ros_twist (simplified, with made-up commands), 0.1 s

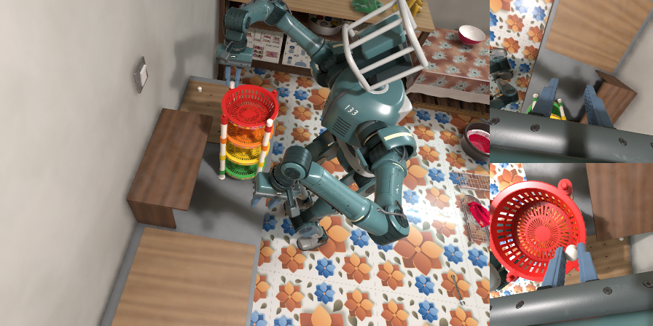R 484 -125 455, 7 17 -98, 93 -38 0, 19. L 502 314 417, 24 -5 -97, 95 -22 24, 40. Base. Camera 713 675 1219, -20 -52 -83, -96 25 8

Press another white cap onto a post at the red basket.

right_twist: {linear: {x: 0.099, y: 0.209, z: 0.034}, angular: {x: 0.00, y: 0.00, z: 0.00}}
right_gripper: {position: 0.000}
left_twist: {linear: {x: 0.000, y: 0.000, z: 0.000}, angular: {x: 0.00, y: 0.00, z: 0.00}}
left_gripper: {position: 0.040}
cmd_vel: {linear: {x: 0.000, y: 0.000}, angular: {z: 0.00}}
